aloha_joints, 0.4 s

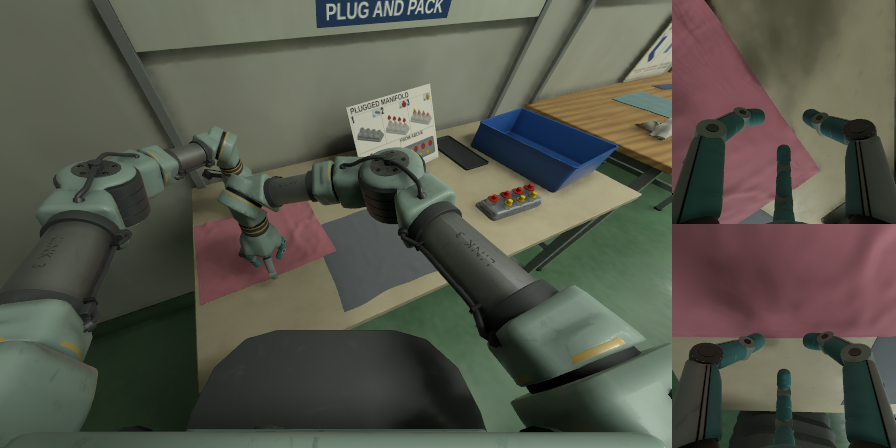R joints 88 -16 -107 68 -111 88 -27, 446 178 59, 0 0 -100, -8 -100 0, 51, tips 0 -33 146, 29 17 147, -29 17 147. L joints 86 27 -104 48 -110 74 28, 702 299 59, 23 3 -97, 87 44 22, 50, tips 0 33 147, 29 -17 147, -28 -17 146. Torso joints 389. Base. Head 0 48. Camera 106 3 602, 66 0 -75, 0 -100 0
[1.492, 0.468, -1.819, 0.830, -1.917, 1.298, 0.490, 0.35, 0.000, 0.033, 0.147, 0.029, -0.017, 0.147, -0.028, -0.017, 0.146, 1.540, -0.285, -1.874, 1.186, -1.939, 1.529, -0.477, 0.36, 0.000, -0.033, 0.146, 0.029, 0.017, 0.147, -0.029, 0.017, 0.147, 0.389, 0.000, 0.000, 0.000, 0.001, 0.838]

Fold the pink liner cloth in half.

[1.473, 0.442, -1.848, 0.817, -1.954, 1.282, 0.525, 0.35, 0.000, 0.033, 0.147, 0.029, -0.017, 0.147, -0.028, -0.017, 0.146, 1.504, -0.292, -1.892, 1.165, -1.953, 1.505, -0.473, 0.36, 0.000, -0.033, 0.147, 0.029, 0.017, 0.147, -0.029, 0.016, 0.147, 0.389, 0.000, 0.000, 0.000, 0.000, 0.838]
